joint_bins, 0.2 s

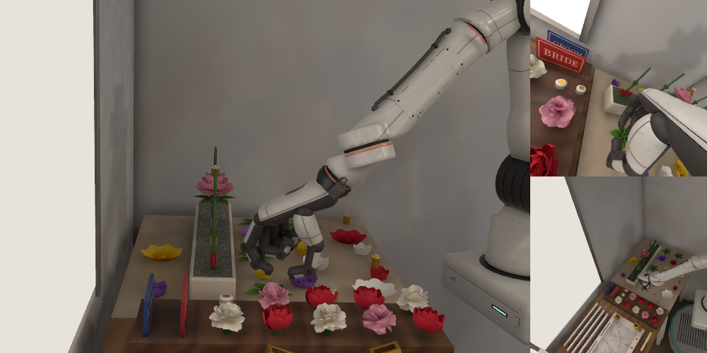R joints -9 8 125 -65 39 82, 589 -4 55, 0 0 -100, 77 -64 0, 13, tips 24 42 154, 25 91 157, 9 62 105, -14 57 94, -30 56 84. Torso joints 430. Base. Camera 1029 1157 553, -32 -92 -24, -95 31 5

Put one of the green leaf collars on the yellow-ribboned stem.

132 127 122 130 146 130 24 128 128 128 128 128 128 128 128 128 128 128 128 128 128 128 128 128 128 128
